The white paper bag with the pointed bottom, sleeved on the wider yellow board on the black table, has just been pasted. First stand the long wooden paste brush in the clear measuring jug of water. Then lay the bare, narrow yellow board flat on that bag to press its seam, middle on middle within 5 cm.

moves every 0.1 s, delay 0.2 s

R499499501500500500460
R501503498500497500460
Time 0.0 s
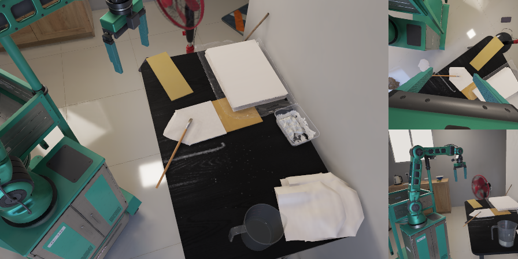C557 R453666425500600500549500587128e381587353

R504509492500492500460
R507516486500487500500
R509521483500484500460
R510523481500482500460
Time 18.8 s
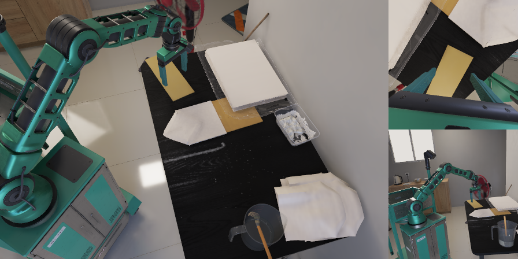C557 R480743477500600500433500426110e420629405

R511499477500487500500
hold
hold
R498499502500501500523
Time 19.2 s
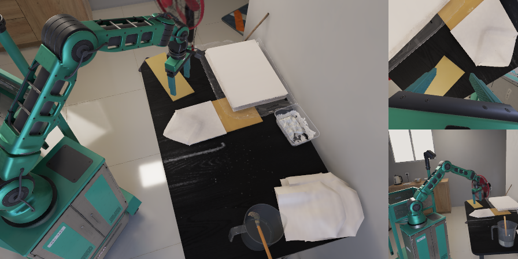C557 R486742464500600501453501412105e421624399

R494498510500505500500
R489496521500510500500
R483495532500515500500
R481494536500518500500
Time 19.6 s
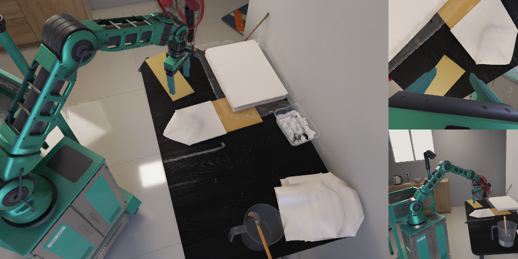C557 R485741466500600501449501414120e421624399

R480495538499519500500
R480497539499519500500
R481502536500519500500
R485507529500517500500
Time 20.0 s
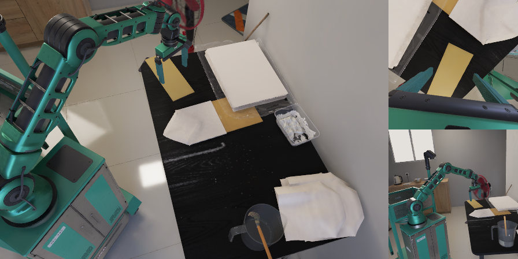C557 R478739478500600500432500427128e419628405

R490513520500514500500
R493517512500510500500
R497512505
hold
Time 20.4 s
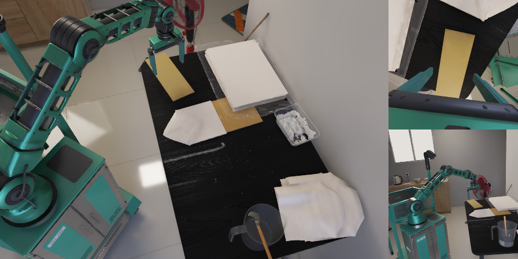C557 R472743491500600500415500447128e417636413

R499499501500500499500
hold
hold
hold
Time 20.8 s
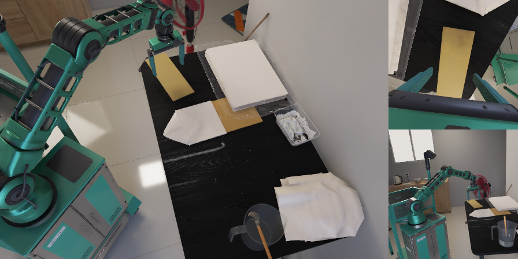C557 R471745492500600500414500450128e418637414

hold
R500499500
hold
hold
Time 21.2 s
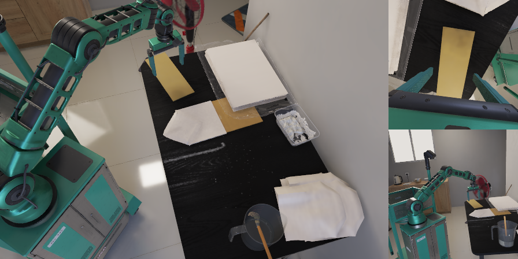C557 R471745492500600500414500450128e417637414

R499499501
hold
hold
R499511501
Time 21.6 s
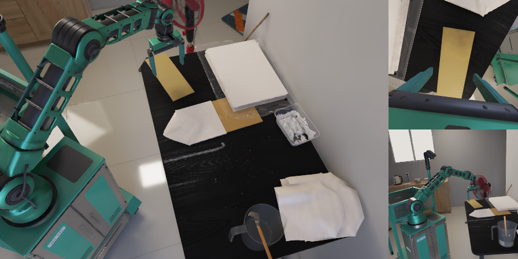C557 R472745492500600500414500450128e417637414

R499522501
R500528500
R500525500
R499519500
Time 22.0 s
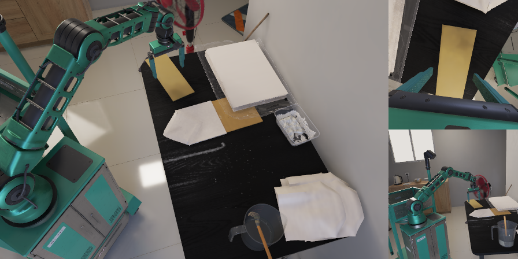C557 R472751492500600500414500450128e418639415

R499512501
R499506501
hold
hold
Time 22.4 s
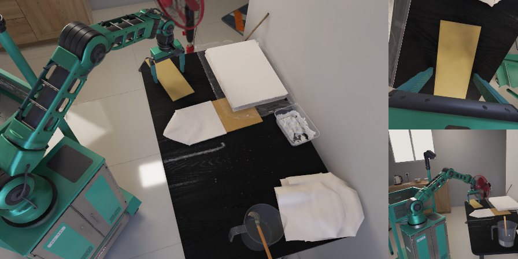C557 R472758492500600500414500449128e420643416

R499502500500500500477
hold
hold
hold
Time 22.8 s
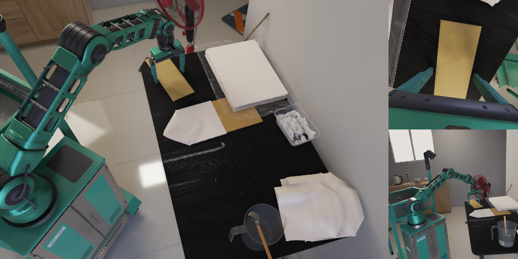C557 R472758492500600500414500449128e420643416

hold
hold
R500493499500499500494
R501478498500496500500
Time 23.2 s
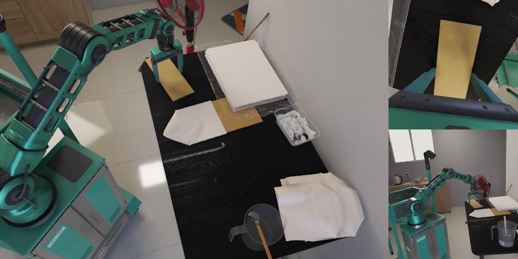C557 R471758492500600500414500449109e420643416

R503466493500491500500
R506465483500485500500
R511473473500482500500
R513481467500481500500
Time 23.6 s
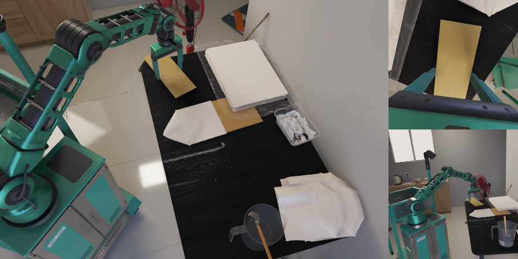C557 R472749490500600500419500442109e419639414

R514489464499480500500
R515493462499480500500
R516497460500480500500
R515498460500480500500
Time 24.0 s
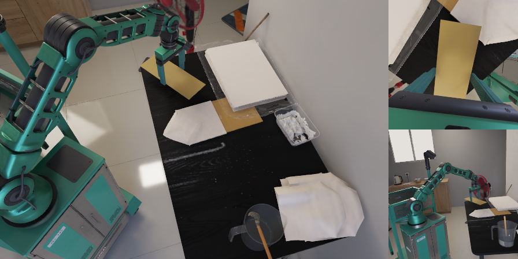C557 R478742476500600500438500422109e418629406

R516498459500480500500e512490477
R515499461499480500500
R517498458500480500500
R515499460499480500500
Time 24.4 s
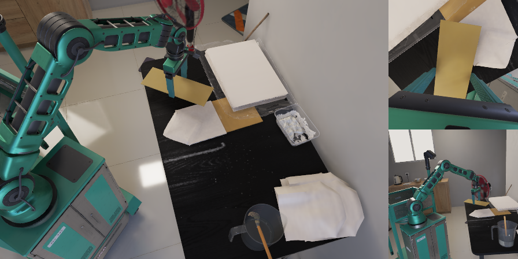C557 R485742460500600500463500407109e419622398

R516498459500480500500
R515500461499480500500
R516501460500480500500
R515503462500480500500
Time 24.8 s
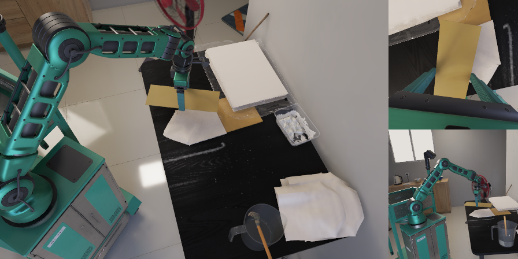C557 R492742443500600500491500400109e419618392

R514506464500481500500
R512511470499482500500
R508515478499485500500
R505519486500489500500
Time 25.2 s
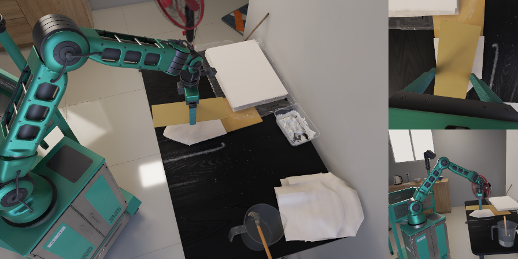C557 R498744428500600500519500402109e421616388

R503516493500493499500
R501509497
R499501500
R499499500500500500500
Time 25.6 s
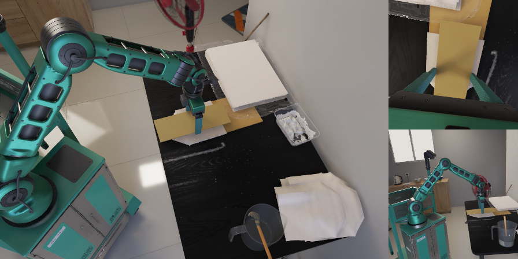C557 R501751422500600500533500406109e423618389

hold
R499503501
R499510501
R499514501
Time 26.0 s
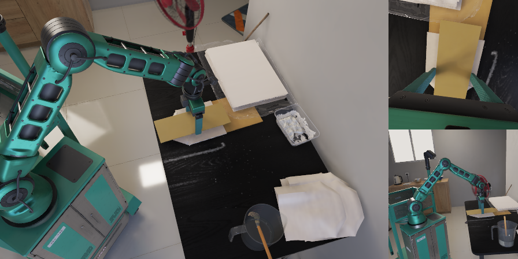C557 R501751422500600500533500406109e423619389

R499512501500499500500
R499506502
R499503501
hold
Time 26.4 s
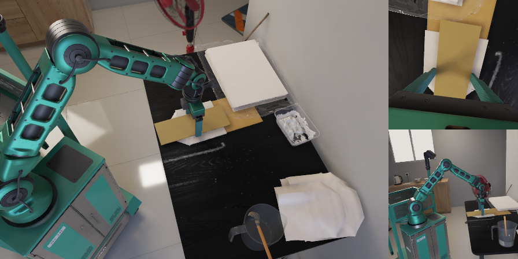C557 R501756423500600500534500406109e425621390

hold
hold
R499499500500500500519
hold
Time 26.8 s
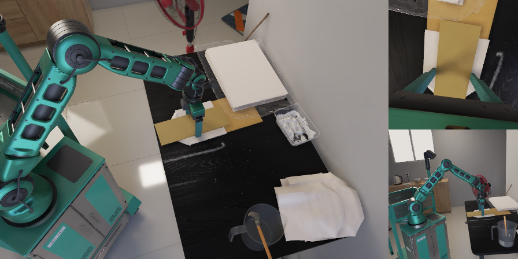C557 R501757423500600500534500406109e425621391

hold
hold
hold
hold
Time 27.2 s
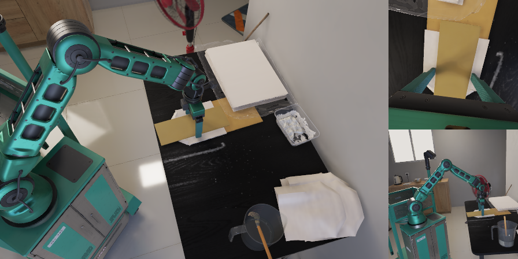C557 R501757423500600500534500406127e425621391

R499493501
R499483501
R499471501
R500463500
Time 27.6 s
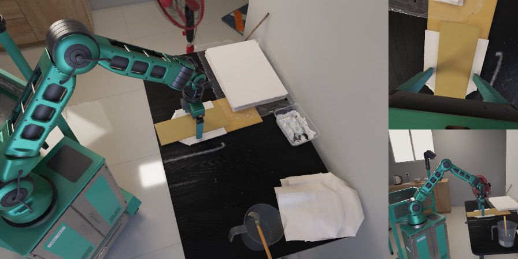C557 R501755423500600500534500406128e425621390

R499459500
R499459500
R499463501
R499467501
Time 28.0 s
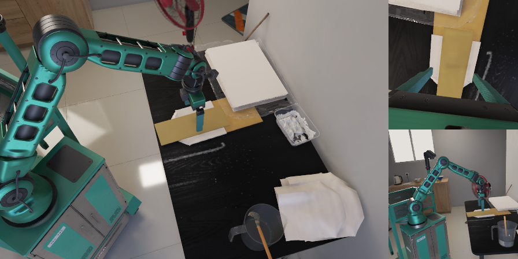C557 R501742423500600500534500406128e421615386

R499478501
hold
hold
R498500500
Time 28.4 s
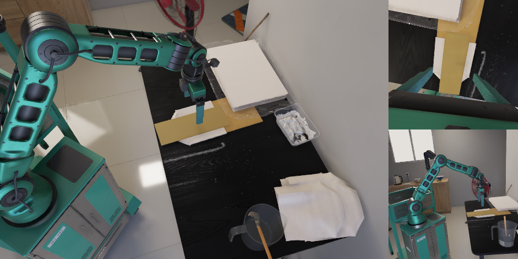C557 R501729423500600500534500406128e417611383

hold
hold
hold
hold
hold
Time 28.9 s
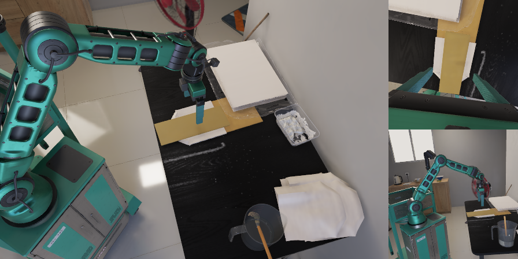C557 R501729423500600500534500406128e417611383

hold
hold
hold
hold
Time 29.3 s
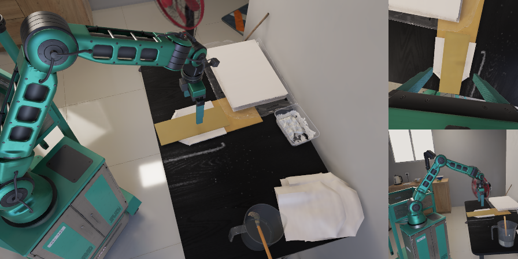C557 R501729423500600500534500406128e417611383

hold
hold
hold
hold
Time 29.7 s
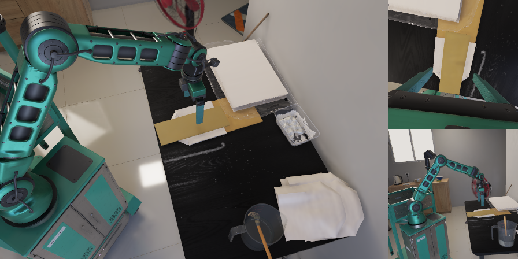C557 R501729423500600500534500406128e417611383

done
